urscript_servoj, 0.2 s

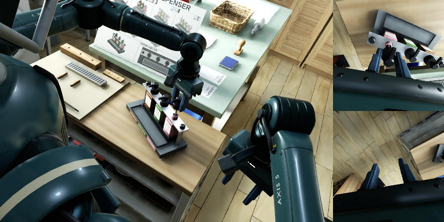R joints 102 76 -80 118 -77 108 -135, 359 -340 1075, 0 0 -100, 1 100 0, 46. L joints 98 4 -100 66 102 -85 57, 522 -20 974, 0 0 -100, 7 100 0, 30. Torso joints 390. Base. Camera 5 -396 1536, 57 46 -69, 73 -66 16
servoj([1.7815, 1.3244, -1.3955, 2.0561, -1.3367, 1.8798, -2.3596]) # right
rq_move(149) # right
servoj([1.7153, 0.0695, -1.7498, 1.1461, 1.7769, -1.4774, 0.9868]) # left
rq_move(186) # left
set_torso([0.390])
set_base([0.000, 0.000, 0.0000])

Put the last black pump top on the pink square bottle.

servoj([1.7038, 0.0672, -1.7537, 1.1451, 1.7690, -1.4682, 0.9880]) # left
rq_move(254) # left
set_base([0.000, 0.000, 0.0001])
